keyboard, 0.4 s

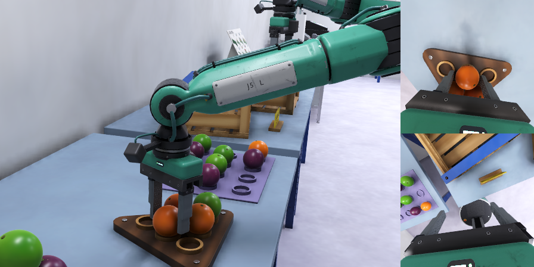R 257 149 1486, 0 100 0, 49 0 87, 110. L -38 366 757, 0 100 0, -70 0 71, 63. Camera 415, 1 27 96, 100 -4 0

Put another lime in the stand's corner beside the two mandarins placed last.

L> d3 r41 w11 z5
